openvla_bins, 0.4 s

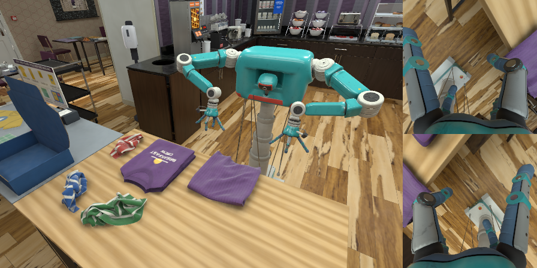R 52 -42 1324, -11 94 33, 46 -25 85, 81, tips 0 -48 123, 93 0 112, 0 47 123, -92 0 112. L 453 75 1124, -11 93 34, -45 26 -86, 81, tips 0 47 123, 96 0 108, 0 -47 123, -89 0 115. Base. Camera 1590, -2 -83 -55

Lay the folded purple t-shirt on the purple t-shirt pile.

151 167 116 83 117 150 165 128 128 128 128 128 128 128 128 128 128 128 128 91 150 148 83 117 150 165 128 128 128 128 128 128 128 128 128 128 128 128 128 128 128
